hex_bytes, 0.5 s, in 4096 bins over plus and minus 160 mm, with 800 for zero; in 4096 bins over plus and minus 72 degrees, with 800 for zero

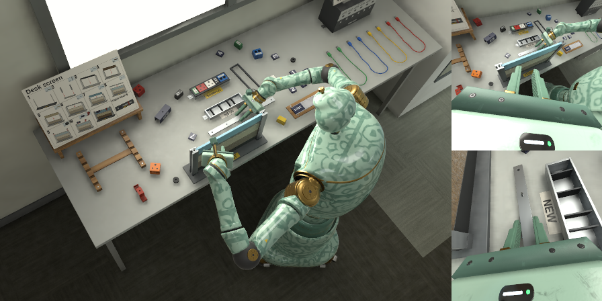R 212 1876 1171, -63 65 -43, -56 0 83, 25. L 85 1499 788, 5 64 77, 100 -1 -6, 23. Base. Camera 2642, 7 88 46, 100 -8 0

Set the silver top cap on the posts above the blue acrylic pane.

BC3783749800800800FF3800800800800800800CB6800800800
